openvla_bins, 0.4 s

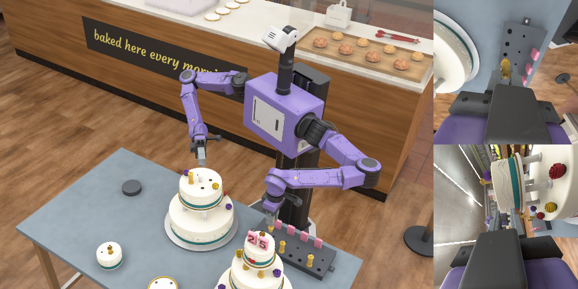R -63 70 1949, 11 61 -78, 0 79 62, 22. L 212 289 1747, -1 79 62, 55 -51 66, 22. Base. Camera 2202, 1 -79 -62

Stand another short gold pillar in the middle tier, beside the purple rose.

128 128 128 128 128 128 59 82 74 122 128 128 128 0 128 128 128
